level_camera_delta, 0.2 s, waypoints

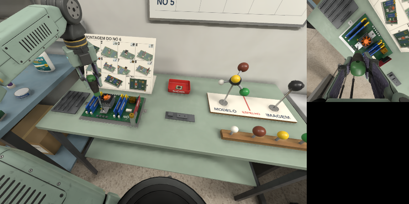R -243 325 424, 0 100 -1, 77 1 64, 31. Base. Head 9 46. Camera 529, 0 72 70, 100 0 0

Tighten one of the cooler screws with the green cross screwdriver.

R500500502500440500491 B500500500
